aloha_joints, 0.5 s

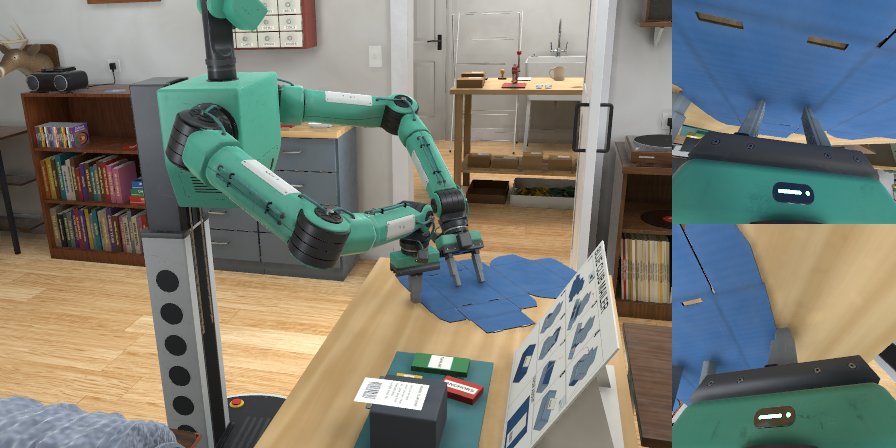R joints 66 32 -90 100 67 -80 -49, 538 -110 842, 2 1 -100, -88 -47 -2, 0. L joints 83 22 -116 83 83 -25 5, 663 -5 848, 28 -51 -81, 88 48 0, 55. Torso joints 699. Base. Camera 688 -1645 1563, -20 92 -32, 98 20 -4
[1.442, 0.378, -2.032, 1.443, 1.442, -0.429, 0.090, 0.50, 1.148, 0.562, -1.569, 1.740, 1.166, -1.396, -0.854, 0.00, 0.699, 0.000, 0.000, 0.000]

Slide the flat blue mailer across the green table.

[1.442, 0.378, -2.029, 1.444, 1.434, -0.432, 0.096, 0.51, 1.151, 0.558, -1.570, 1.736, 1.176, -1.409, -0.854, 0.01, 0.698, 0.001, 0.000, 0.001]
